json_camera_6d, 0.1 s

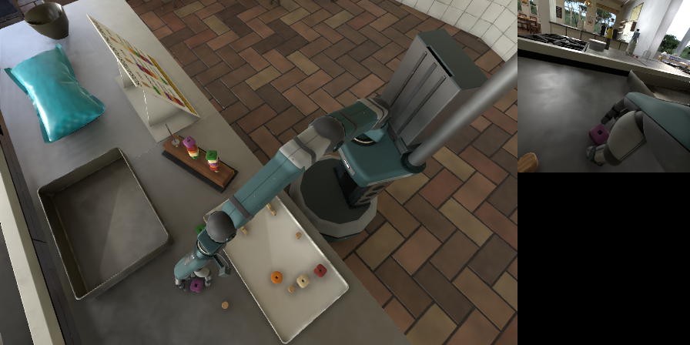R -179 322 728, 9 78 62, -98 17 -7, 30, tips 15 15 124, 15 78 126, 6 43 74. Camera 810, -1 -44 -90
{"arm": {"position": [-0.179, 0.322, 0.728], "rotation": [0.162, 0.599, -0.784, -0.982, 0.173, -0.070], "gripper": 0.030, "thumb": [0.015, 0.015, 0.124], "index": [0.015, 0.078, 0.126], "middle": [0.006, 0.043, 0.074]}}

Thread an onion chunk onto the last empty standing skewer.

{"arm": {"position": [-0.179, 0.322, 0.728], "rotation": [0.162, 0.599, -0.784, -0.982, 0.174, -0.071], "gripper": 0.026, "thumb": [0.016, 0.020, 0.124], "index": [0.015, 0.073, 0.126], "middle": [0.006, 0.044, 0.074]}}
